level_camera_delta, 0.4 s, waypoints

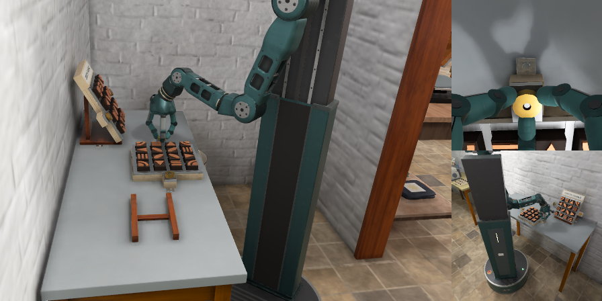R -179 590 1402, 0 100 0, 95 0 -32, 24, tips 0 -20 152, 18 10 152, -18 10 152. Base. Camera 637, 4 41 91, 100 -9 0

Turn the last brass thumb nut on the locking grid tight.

R500498499500473500507t500496500i504502500m496502500 B500500500
